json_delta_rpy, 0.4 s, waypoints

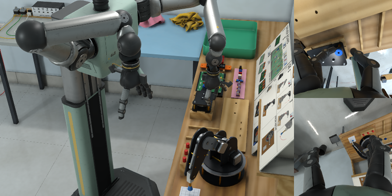R 398 -295 457, 1 -1 -100, 0 100 -1, 126, tips 0 -75 145, 23 74 147, 0 74 147, -23 74 147. L 432 300 115, 0 0 -100, -2 -100 0, 37, tips 0 29 145, 23 -102 130, 0 -26 146, -23 -102 129. Camera 1134 -1300 1353, -46 68 -57, 84 54 -4

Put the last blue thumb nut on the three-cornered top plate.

{"right": {"position": {"x": 2.1, "y": -0.7, "z": -1.0}, "rotation": {"roll": 0.0, "pitch": 0.1, "yaw": 0.0}, "index": {"index_x": 0.0, "index_y": -0.1, "index_z": 0.0}, "middle": {"middle_x": 0.0, "middle_y": -0.1, "middle_z": 0.0}}, "left": {"position": {"x": 96.6, "y": -58.2, "z": -37.7}, "rotation": {"roll": -0.9, "pitch": 0.5, "yaw": 24.6}, "thumb": {"thumb_x": 0.0, "thumb_y": 0.3, "thumb_z": -0.1}, "index": {"index_x": 0.0, "index_y": -1.0, "index_z": -1.0}, "ring": {"ring_x": 0.0, "ring_y": -0.1, "ring_z": 0.1}}}
